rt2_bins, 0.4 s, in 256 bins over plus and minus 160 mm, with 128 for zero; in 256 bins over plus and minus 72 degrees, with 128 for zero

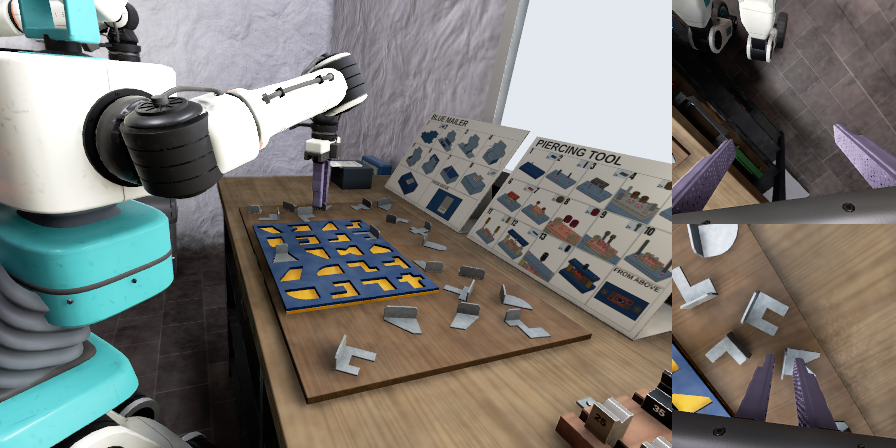R 595 -104 38, 0 0 -100, 99 17 0, 24. L 331 275 181, 0 1 -100, -31 95 0, 128. Base. Camera -229 -604 350, 82 44 -36, 50 -86 8

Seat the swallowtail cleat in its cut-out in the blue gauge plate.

0 128 128 126 128 128 128 254 128 128 128 128 128 128 0 128 128 128
